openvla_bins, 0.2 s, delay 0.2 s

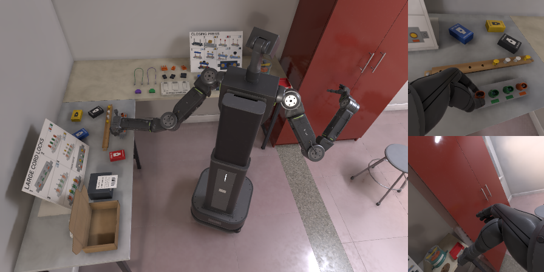R 751 -274 1520, -46 -45 76, 88 -33 34, 81, tips 13 -10 103, 18 89 104, 3 90 105, -11 90 102, -24 88 86. L -518 -52 1639, 22 -8 97, 87 -43 -23, 3, tips 14 -27 105, 14 -48 106, 5 -37 56, -9 -35 50, -18 -34 46. Base. Camera 1309, 6 -64 -77

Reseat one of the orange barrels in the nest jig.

128 128 128 128 128 128 255 128 128 128 128 128 128 128 128 128 128 128 128 128 128 128 128 128 128 128 128 128 0 128 128 128 128 128 128 128 128 128 128 128 129 128 128 128 128 128 128
